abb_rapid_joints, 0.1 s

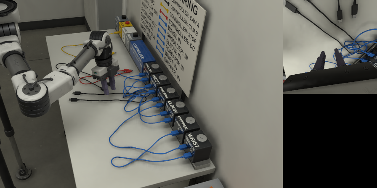R joints 83 82 -89 133 73 -99 103, 604 -140 886, 12 -17 -98, 82 57 0, 30. Torso joints 637. Base. Camera 372 -1117 1696, 28 72 -64, 95 -31 6
MoveAbsJ [83.1,82.4,-89.0,132.8,73.2,-98.9,103.0], vmax, fine, tool0;
g_MoveTo 30.5;
Set_torso [637.3];
Set_base [0.0,0.0,0.0];

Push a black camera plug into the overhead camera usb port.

Set_base [-4.3,34.6,0.1];
